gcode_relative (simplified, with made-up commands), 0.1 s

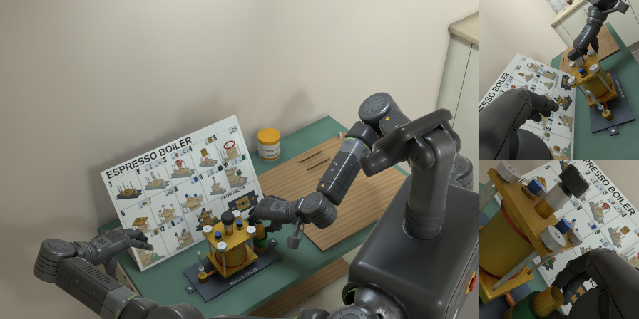R 454 -153 85, 35 -10 -93, 93 15 33, 15, tips 10 33 122, 21 68 126, 5 58 121, -10 43 56, -22 42 51. L 597 194 209, -3 -28 -96, 10 95 -28, 96, tips 15 12 123, 21 -106 124, 4 -106 125, -13 -107 122, -28 -104 102. Base. Camera -146 727 1281, 45 -60 -66, -83 -56 -6

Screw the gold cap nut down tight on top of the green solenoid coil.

T1 G91 G1 X0.0 Y0.0 Z0.0 A0.0 B0.0 C0.0 S17.3
T1 M100 (thumb) -0.1 -1.7 0.4
T1 M100 (index) 0.9 1.8 -0.6
